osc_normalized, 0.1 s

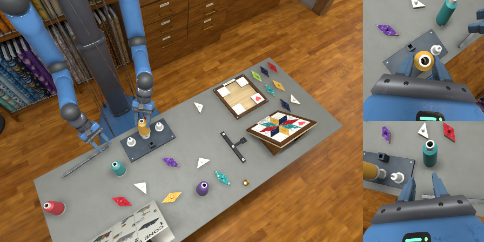R 516 -207 1007, 56 19 -81, 34 -94 1, 44. L 519 1 1027, 39 -40 -83, -72 -70 0, 48. Base. Camera 1042 -123 2005, -39 27 -88, 54 84 1

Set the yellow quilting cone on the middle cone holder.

[0.000, 0.000, 0.000, 0.000, 0.000, 0.000, 0.07, -0.002, 0.004, -0.047, 0.000, 0.000, 0.000, 0.12, 0.000, 0.000, 0.000]
